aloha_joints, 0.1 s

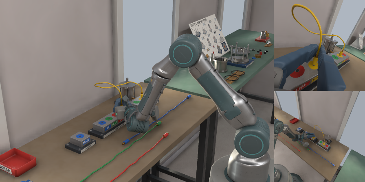R joints 5 35 122 -124 76 -18, 606 -253 945, 51 -86 -2, -86 -51 -1, 7. Torso joints 46. Camera 169 1268 1664, 21 -90 -39, -97 -23 0
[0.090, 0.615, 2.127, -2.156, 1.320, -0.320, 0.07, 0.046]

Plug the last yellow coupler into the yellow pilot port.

[0.091, 0.636, 2.124, -2.154, 1.309, -0.313, 0.05, 0.046]
